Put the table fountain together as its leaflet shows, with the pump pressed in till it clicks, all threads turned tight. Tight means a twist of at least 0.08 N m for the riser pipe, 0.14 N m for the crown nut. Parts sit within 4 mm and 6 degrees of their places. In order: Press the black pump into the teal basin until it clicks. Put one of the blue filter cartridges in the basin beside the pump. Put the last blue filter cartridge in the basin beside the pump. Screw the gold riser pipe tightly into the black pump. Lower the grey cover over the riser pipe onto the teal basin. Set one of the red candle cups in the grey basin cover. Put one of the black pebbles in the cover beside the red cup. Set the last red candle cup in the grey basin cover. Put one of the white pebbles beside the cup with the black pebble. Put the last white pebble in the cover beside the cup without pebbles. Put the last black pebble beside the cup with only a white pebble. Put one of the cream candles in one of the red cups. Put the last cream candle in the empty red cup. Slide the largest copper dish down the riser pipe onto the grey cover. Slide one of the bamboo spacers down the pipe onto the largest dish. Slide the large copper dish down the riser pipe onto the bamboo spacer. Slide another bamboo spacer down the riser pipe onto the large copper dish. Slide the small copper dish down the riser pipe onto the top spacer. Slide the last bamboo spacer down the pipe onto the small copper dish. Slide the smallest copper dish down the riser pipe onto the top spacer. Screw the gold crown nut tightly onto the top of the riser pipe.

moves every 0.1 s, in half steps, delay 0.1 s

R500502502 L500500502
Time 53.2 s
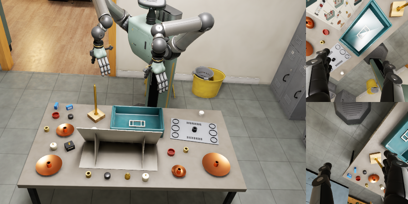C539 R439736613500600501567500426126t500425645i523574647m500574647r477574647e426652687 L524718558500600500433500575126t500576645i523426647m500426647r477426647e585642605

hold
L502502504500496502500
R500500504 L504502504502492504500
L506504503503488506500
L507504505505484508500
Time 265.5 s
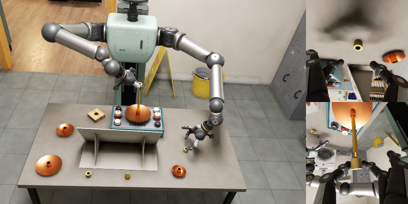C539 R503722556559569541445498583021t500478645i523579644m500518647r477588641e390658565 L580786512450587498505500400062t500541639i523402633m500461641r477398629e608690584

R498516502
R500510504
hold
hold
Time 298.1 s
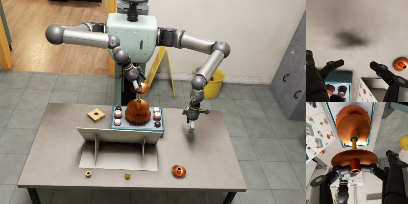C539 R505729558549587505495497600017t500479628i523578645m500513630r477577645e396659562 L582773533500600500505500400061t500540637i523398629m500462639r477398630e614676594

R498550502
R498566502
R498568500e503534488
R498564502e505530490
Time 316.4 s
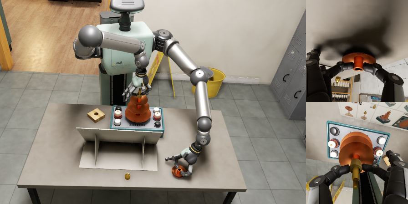C539 R504738556500600501405500469025t500475629i523578645m500518631r477586642e446635521 L567800474458587474555501416018t500522629i523409638m500486630r477412640e585706563

R499480498t500493500i500509496m500509499r500507495
Rt500490500i500516491m500512500r500506496
Rt500490505i500514492m500512502r500510492
Rt500489509i500513492m500512506r500508494
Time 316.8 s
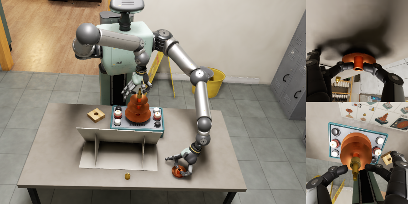C539 R504736556500600501405500469043t500467629i523591638m500529631r477592638e444633522 L567800474458587474555501416018t500522629i523410639m500486630r477411640e585706563

R498502501t500490512i500509493m500511510r500508493
Rt500491512i500508494m500510512r500507494
Rm500507509 Li500507504
Rt500499504
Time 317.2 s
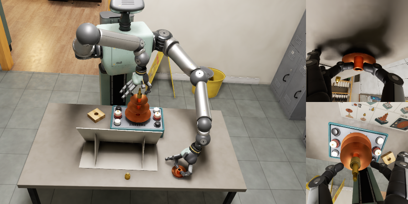C539 R504737556500600501405500469070t500455644i523600631m500543644r477601630e444634522 L567800474458587474555501416018t500522629i523410639m500486630r477411640e585706563

Rt500500501i500502498m500501502
Rt500494501i500495503m500507502r500495504
Rt500482503i500488509m500513503r500485511
Rt500477502i500480512m500524502r500477515
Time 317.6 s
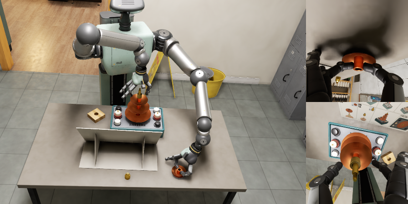C539 R504737556500600501405500469091t500444647i523590639m500553648r477593637e444634522 L567800474458587474555501416018t500522629i523411639m500486631r477411640e585706563

Rt500477499i500485508m500523500r500478513
Rt500484498
Rt500490497m500507498r500492503
Rm500503499
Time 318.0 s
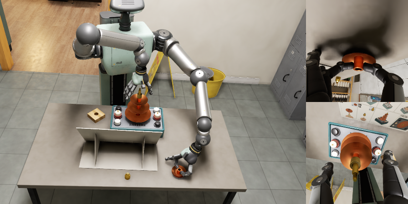C539 R504737556500600501405500469126t500426646i523574648m500573647r477574647e444634522 L567800474458587474555501416018t500522629i523411639m500486631r477411640e585706563

Rt500498499
R498502493t500502500i500497498m500497500r500497500 L498496501
R498504475t500506500i500494498m500493500r500494500 L497482503
R498498450t500509500i500491498m500490500r500491500 L491464512i500507504
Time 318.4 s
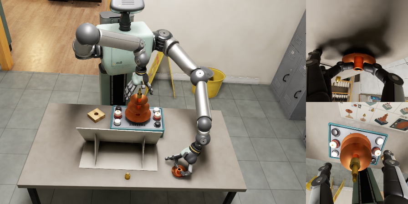C539 R504737553500600501405500469125t500427645i523569649m500570647r477570647e443634521 L566798474459587474555500416018t500522629i523415641m500486631r477411640e586705564

R502478418t500510500i500493498m500490500r500490500 L480446530498504500500i500507503
R508456397t500510500i500492499m500490500r500490500 L473434549498512500500
R510446387t500508500i500491500m500490500r500490500e463482509 L471420565498518500500
R509448383498500500500t500507500i500490500m500489500r500489500e476482513 L471412575500524500500e549444550
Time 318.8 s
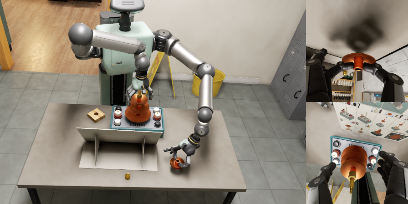C539 R506728529500600502405500469098t500440646i523557647m500556647r477556647e435632521 L561782486457587476547499412018t500522629i523422644m500486631r477411640e598697573

R506452380t500506499i500489500m500489500r500489500e489486512 L472406579500528500500e540440545
R501458381t500506499i500489500m500488500r500489500e500490508 L472406579502530500500e533444541
R500466378t500507499i500489500m500490500r500490500e511494507 L470406579501530502500e526446537
R497474375t500508500i500495500m500495500r500496500 L467406580501532502500
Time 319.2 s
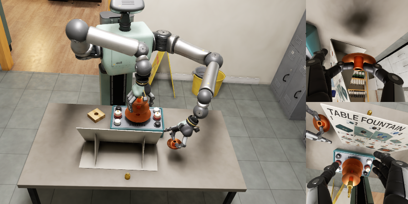C539 R506720506500600502405500469080t500446645i523546647m500544647r477545647e434630523 L555764500453587484530499405018t500522629i523422644m500486631r477411640e606685583

R493486374t500509500i500495500m500497500r500496500 L467408582502534500500
R490508378t500510500 L461410581502536500500
R487542389t500501500m500497500 L453414579502536500500
R485574403i500499500m500499500r500499500 L447416579502536500500
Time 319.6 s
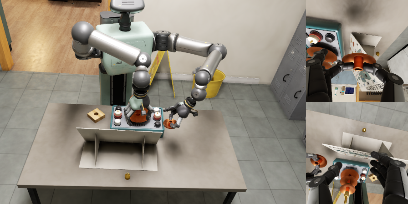C539 R504721480499600502405500469069t500454645i523542647m500541647r477541647e441635520 L547745517450587497505499400018t500522629i523422644m500486631r477411640e609675590

R483600428t500501500i500499500e510572451 L439422577502536500500
R484618449t500504500e499584446 L429428577502534500500e485442502
R484628465t500505500e494588449 L417436574502534500500e479440495
R484630473t500501500i500499500m500499500r500499500e495590455 L409442574502532500500e477454486
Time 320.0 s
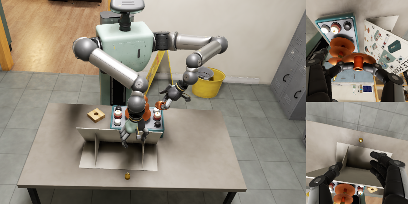C539 R501745467499600502405500469067t500455645i523541647m500540647r477541647e443651510 L532729533451587509480499402018t500522629i523422644m500486631r477411640e607664592

R487630478t500505500i500496500m500497500r500496500e495592462 L407452573502530500500
R488626481t500502500i500499500m500501500r500499500e501586471 L411462574502528500500
R491620485i500501500m500501500e500586477 L415478575502524500500
R492604490i500501500e506580483 L426492570502518500500
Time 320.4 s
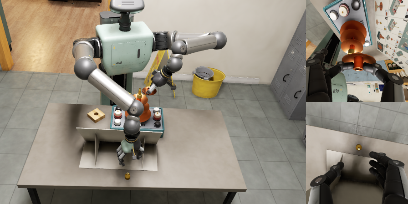C539 R499772462499600502405500469064t500458645i523539647m500540647r477539647e443670503 L513720549454587518461499408018t500522629i523422644m500486631r477411640e603659588

R495580495498500500500i500501500 L444502556501512502500
R499554498 L466506537501508502500e496518483
R500526500 L483504518
hold
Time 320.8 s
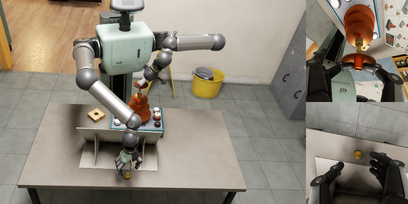C539 R498784461499600501405500469065t500458645i523540647m500540647r477540647e445679502 L505721557455587522455499411018t500522629i523422644m500486631r477411640e601661585

hold
hold
L500502502
hold
L498504501
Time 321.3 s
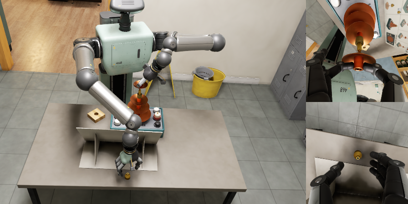C539 R498784461499600501405500469065t500458645i523540647m500540647r477540647e444679502 L505721557455586522455499411018t500522629i523422644m500486631r477411640e601661585

hold
hold
hold
L500504500504500499500
